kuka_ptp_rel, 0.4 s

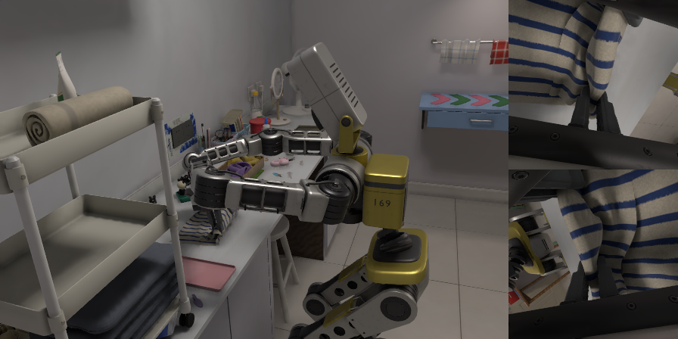R joints 93 -5 -101 41 129 -109 -37, 435 19 808, -61 4 -79, 79 -6 -61, 14. L joints 106 30 -108 94 111 -85 -27, 430 121 802, -17 1 -98, -98 -7 17, 11. Torso joints 234. Base. Camera -159 1219 1492, 35 -86 -37, -93 -36 -6

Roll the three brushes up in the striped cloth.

R: PTP_REL {A1 1.57, A2 0.08, A3 -0.35, A4 -0.03, A5 -3.04, A6 2.74, A7 -1.17}
R: GRIP(7.7)
L: PTP_REL {A1 -1.46, A2 -5.05, A3 -0.77, A4 -12.32, A5 5.15, A6 -5.20, A7 -7.17}
L: GRIP(6.6)
